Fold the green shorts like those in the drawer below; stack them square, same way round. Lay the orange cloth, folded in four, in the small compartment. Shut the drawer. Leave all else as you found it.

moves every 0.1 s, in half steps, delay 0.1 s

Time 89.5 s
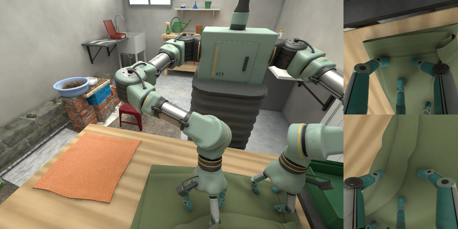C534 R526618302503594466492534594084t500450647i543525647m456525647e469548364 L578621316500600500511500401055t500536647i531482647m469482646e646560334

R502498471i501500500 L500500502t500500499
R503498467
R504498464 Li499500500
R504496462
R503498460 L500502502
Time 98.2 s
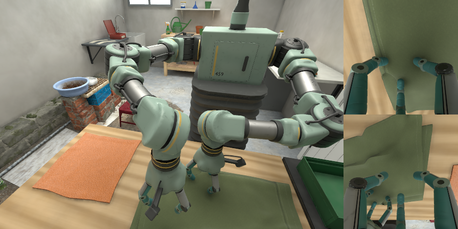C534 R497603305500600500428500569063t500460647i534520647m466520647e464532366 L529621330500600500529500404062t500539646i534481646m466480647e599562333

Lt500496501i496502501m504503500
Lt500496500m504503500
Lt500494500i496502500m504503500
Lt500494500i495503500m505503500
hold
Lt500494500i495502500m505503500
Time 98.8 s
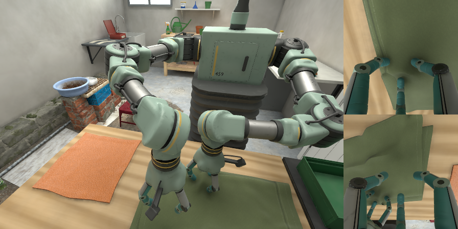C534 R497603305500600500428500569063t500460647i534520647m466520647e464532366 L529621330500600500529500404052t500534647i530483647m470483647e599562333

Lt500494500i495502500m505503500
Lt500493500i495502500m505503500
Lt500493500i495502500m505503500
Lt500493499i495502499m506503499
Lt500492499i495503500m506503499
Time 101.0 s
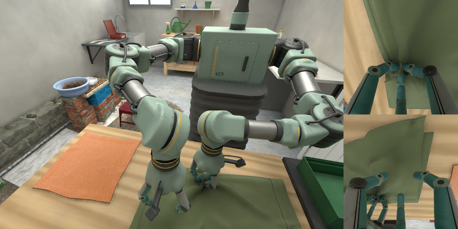C534 R497603305500600500428500569063t500460647i534520647m466520647e464532366 L529621330500600500529500404007t500512644i511495645m490496644e599562333

hold
L503504503
Lm533518471
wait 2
R509500504500496500500 L506500509
R518502506500492500500 L508496517500502498500
R529506510500486500500 L512492528
R536508512500482500500e516516488 L514488536502504498500
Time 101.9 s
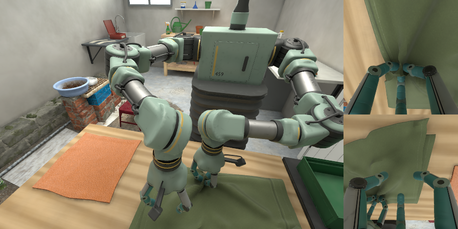C534 R499604305500600500425500566063t500460647i534520647m466520647e465532366 L530621331500600499528499404007t500512644i511496645m490496644e600562333

R542510515500478500500 L518488543502504500500
R546510514500476500500 L518490545502506500500
R547512516500474500500 L521492547500508500500i467517470
R546512514500474500500 L521494549500508500500
R547514516500474500500 L521496549500508500500
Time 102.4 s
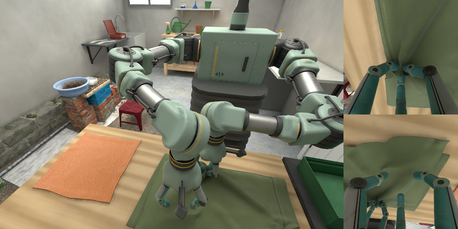C534 R508607308500600500414500552063t500460647i534520647m466520647e468534364 L533619340501600500524500403006t500512644i511496644m491496644e603562332

R546512514498476500500 L521498549500506500500
R544512515498476500500 L520498545500506500500
R540510516500478500500 L520496543500506500500
R536508512500482500500 L516496535
R529506510500486500500 L512496528502504500500
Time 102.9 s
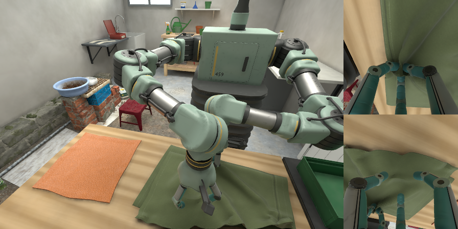C534 R517610310500600500407500536063t500460647i534520647m466520647e471536362 L537619349500600499519499402006t500512644i511496644m491496644e605563332

L508498519
R507500505500496500500
hold
hold
hold
hold
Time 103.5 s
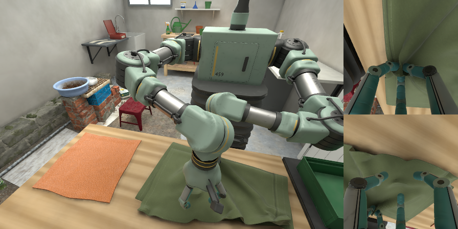C534 R519611311500600500406500533063t500460647i534520647m466520647e472536361 L538619351501600500518500402006t500512644i511496644m491496644e605564332

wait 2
R507508503500504500500
R511518504500508500500
R517526504500510500500
R518526506500510500500
R518526506500510500500
R516526507500510500500
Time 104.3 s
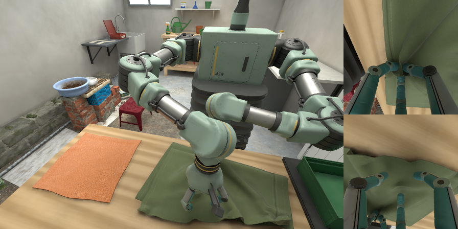C534 R522616311500600500408500539063t500460647i534520647m466520647e474540360 L538619351501600500518500402006t500512644i511496644m491496644e605564332

R511518504
R507508503
hold
hold
hold
hold
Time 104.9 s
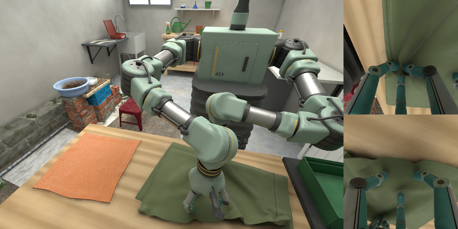C534 R524618311500600500409500541063t500460647i534520647m466520647e475542360 L538619351501600500518500402006t500512644i511496644m491496644e605564332

R500500502
R500502502
R500506502
R503506503
R503508503
R503506503
R500506502
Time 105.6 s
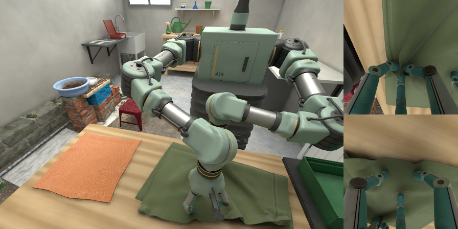C534 R524620312500600500409500541063t500460647i534520647m466520647e476543360 L538619351501600500518500402006t500512644i511496644m491496644e605564332

R500506502
R500508502
hold
hold
Rt500504500i497498500m503498500
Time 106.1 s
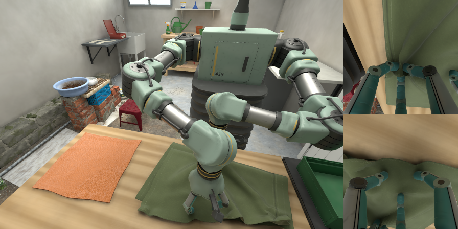C534 R524621311500600500409500541063t500461647i534520646m466520646e476543360 L538619352501600500518500402006t500512644i511496644m491496644e605564332

R501504504t500505500i496497500m504498500
R501504506t500505500
Rt500505500i496497500m504498500
R501504506t500505500i496498500m504497500
R502504508t500505500i496498500
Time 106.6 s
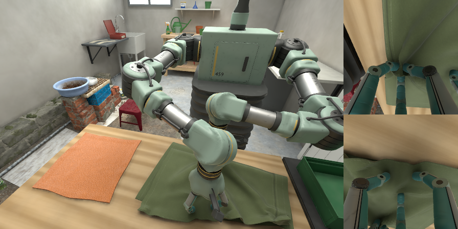C534 R524621312500600500409500541055t500466647i531518646m468519646e476543360 L538619352501600500518500402006t500512644i511496644m491496644e605564332

Rt500506500i496498500m504497500
R502504508t500506500i496498500
R502504508t500505500i496498500m504498500
R502504508t500506500i496497500m504498500
R502504508t500505500m504498500
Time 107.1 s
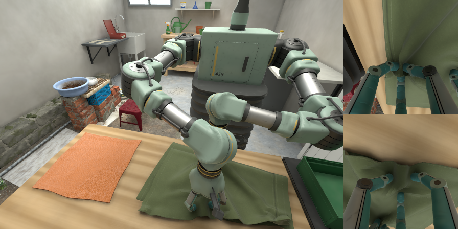C534 R524621313500600500409500541045t500474647i528516646m471517646e475543360 L538619352501600500518500402006t500512644i511496644m491496644e605564332

R502506508t500505500i496497500m504497500
R502504508t500506500i496498500
R502504508i496498500m504497500
R502504508t500506500i495498500m504497500
R502506508t500506500i495498500m504497500
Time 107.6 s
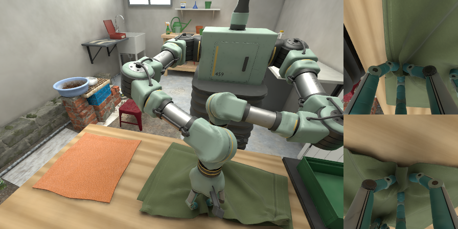C534 R524621313500600500409500541036t500480647i524514647m475515647e475543360 L538619352501600500518500402006t500512644i511496644m491496644e605564332

R502506508t500506500i495497500m504497500
R502504508t500507499i495497500m504497500
R502504508t500507499i495497500m505497500
R502506508t500507499i495497499m505496499
R502506508t500506499i494497499m505496499
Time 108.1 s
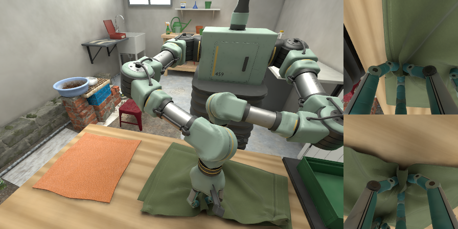C534 R525621314500600500409500541026t500488647i520512647m478514647e475543360 L538619352501600500518500402006t500512644i511496644m491496644e605564332

R502504508t500501499i494497499m505496499
hold
Ri500499500m505496500
Rm502498500
R501506504t500513494i484491492m515490492
Rt500524486i470483480m529483481
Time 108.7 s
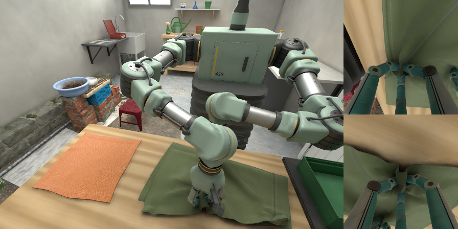C534 R525621315500600500409500541019t500489646i517510647m481512647e475543360 L538619352501600500518500402006t500512644i511496644m491496644e605564332

Rt500530478i462478468m537478469
Rt500527480i466480470m535480471
R500502502i467479471m534481472
Rt500525482i468479472m533481473
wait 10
R500486502 L502490502
R500470502498502500500 L502480502498502502500
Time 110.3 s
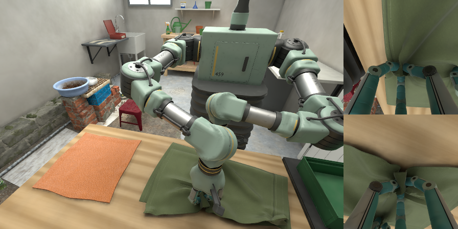C534 R525621315500600500409500541010t500494644i512509644m484509644e475543360 L538619351501600500518500402006t500512644i511496644m491496644e605564332

R498450500498504500500 L504462499
R498440500498506500500 L506448499498504502500
R496430499500508500500 L507434496500506500500
R495426497500508500500 L507428494500510500500
R495424495500510500500 L508426492500512500500
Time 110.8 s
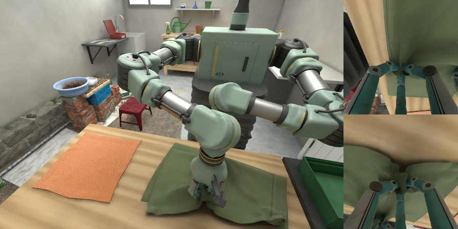C534 R524609314500600500411500545008t500495643i510510644m485507644e473535361 L539608350500600500515500401006t500512644i511496644m491496644e606556330

R495426495500510500500 L508428490500512500500
R494428493498514500500 L511430487500514498500
R492428494498516500500m532482474 L511430485500514498500
R492428492498518500500 L514428480498518500500
R489428488496522501500 L515428476496520501500
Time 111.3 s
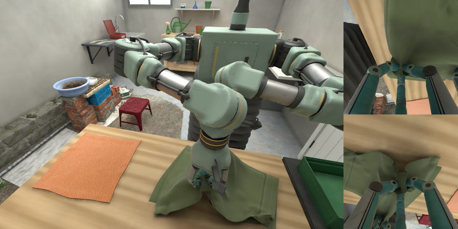C534 R523594313500600499416501554008t500495643i510510644m486508644e472526362 L541594347500600499505499400006t500512644i511496644m490496644e607544328

R487428487494524501500 L518428469494524501500e520444498
R484428485494528501500 L517428465494528499500
R484428483492530502500 L517430459492530500500
R484432483492532502500 L517432457492532500500
R485436481490532500500 L518436453490532500500
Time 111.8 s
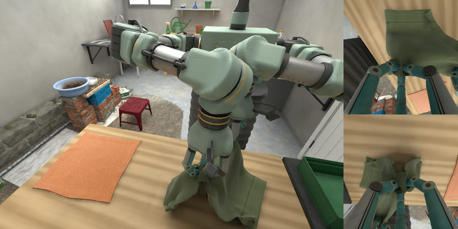C534 R519579309499600494428503569008t500494644i511509644m486508644e472517364 L544579339499600494484494401006t500512644i510496644m490496644e612531328

R485438481490532500500 L518438451490532500500
R485442481490532500500 L518442451490532500500
R486446483490532500500 L516446451489532498500i468517471
R488452484489530498500 L516452451489530498500
R488456484489530498500 L514456452489530498500
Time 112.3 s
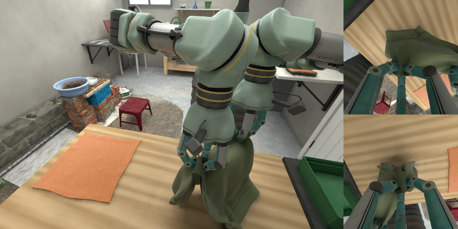C534 R516568304497599487446509584007t500494644i511509644m487508644e472511366 L547567327497599488461487409006t500512644i510495644m490497644e618519329

R488460482489528498500 L512460452489528498500
R490462482489528498500 L511462450489528498500
R492464483489528498500 L511466450489528496500
R492466483489528496500 L509466449489528496500
R492468483489528496500 L509468449489528496500
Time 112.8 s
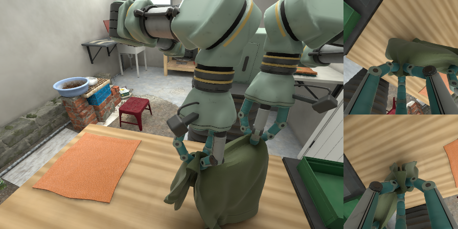C534 R514560300495598481465517592007t500494644i511509644m487508644e473508367 L549560316496598481443482420006t500512644i509495644m490497644e621512331

R492470483489528496500 L509468447489526496500
R494472483489528496500 L508470445489526496500
R496472480489528496500 L506472443489526496500
R495474479489526496500 L505474441487526497500
R495476477489526496500 L503478442487526495500
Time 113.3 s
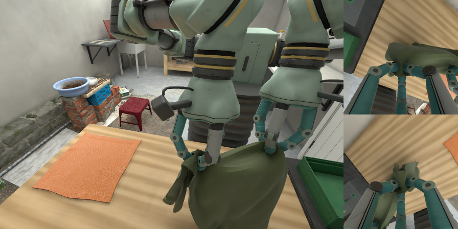C534 R512555295494596474486525596007t500494644i511509644m488508643e474506367 L550554303494597475428478434006t500512644i509495644m489497644e622507332

R495478477487524495500 L503478440485526495500
R496480474487524495500 L500480438487526495500
R495482470487524495500 L500482434485524495500
R494486466487524495500 L497486433485524495500
R494486462485524495500 L496486427482522494500
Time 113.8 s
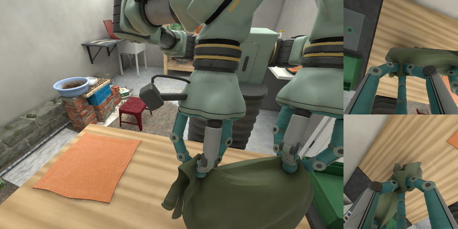C534 R511551288492594467504534594007t500494644i511508644m488508643e476506366 L550550289492594467416475451006t500512644i509495644m489498644e621506333

R495488458483522496500 L493488424482522494500
R494488454482522494500 L492488420482520494500
R493490450482520494500 L492490418482520494500
R492490448482520494500 L490492418482520494500
R493492450485518495500 L491494422483518496500
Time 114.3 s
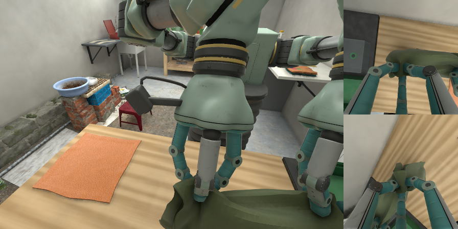C534 R510549277490590457520544587007t500494644i511508644m488508643e480508363 L548548271490590458409475468006t500512644i508495644m489498644e614507333

R495492458487514497500 L491494434485514495500
R495494468489512496500 L495496450487510497500
R498496482 L496496472
hold
R500496502498500500500
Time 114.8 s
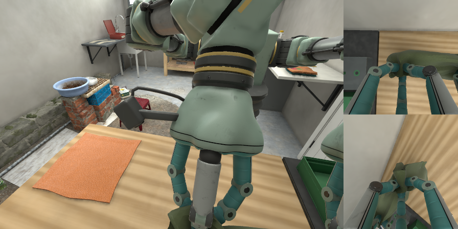C534 R509549270489587452528550582007t500494644i511508644m489508643e484510361 L547548260489587452406475477006t500512644i508495644m489498644e608509332

L503496503498500500500
hold
hold
hold
hold
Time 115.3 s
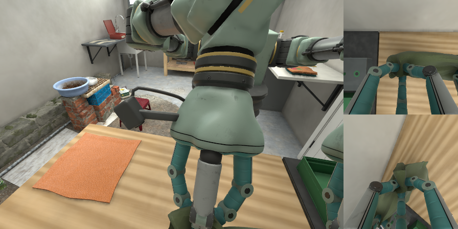C534 R509549269488586451528550582007t500494644i511508644m489508643e484510361 L547548260488587451406475477006t500512644i508495644m489498644e609509332

hold
hold
hold
hold
hold
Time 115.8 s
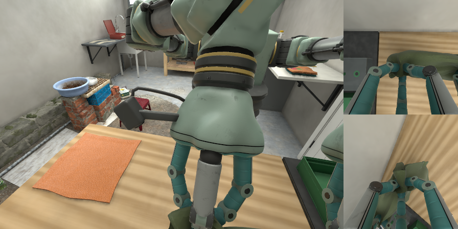C534 R509549269488586451528550582007t500494644i511508644m489508643e484510361 L547548260488587451406475477006t500512644i508495644m489498644e609509332

hold
hold
hold
hold
B497498500
